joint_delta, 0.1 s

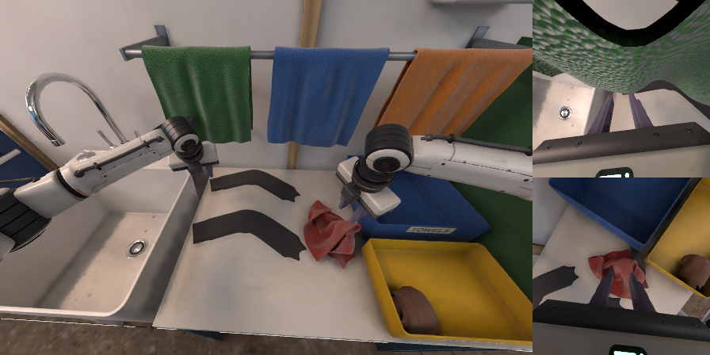R joints 84 50 -88 120 72 -94 137, 434 -232 936, 19 -15 -97, -92 -38 -12, 36. L joints 68 36 -70 91 48 -86 66, 609 222 913, 43 12 -90, 28 -96 0, 36. Torso joints 386. Base. Head 0 45. Camera 151 0 1357, 71 0 -71, 0 -100 0

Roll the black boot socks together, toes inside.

R504411490442474490457500 L485501495497481524501500 B500500500 E501500
